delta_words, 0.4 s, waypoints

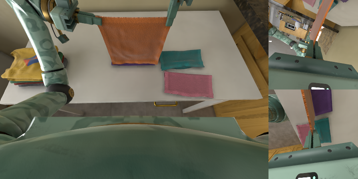R 119 233 340, 1 100 -1, 0 1 100, 3. L -123 235 346, 98 20 0, -3 16 99, 3. Base. Head 0 69. Camera 1292, 0 93 36, 100 0 0

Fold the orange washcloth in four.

R down 29 away 8 tipaway 0 close 3 L down 28 away 9 tipnear 4 ccw 1 tipleft 1 close 3 B500500500
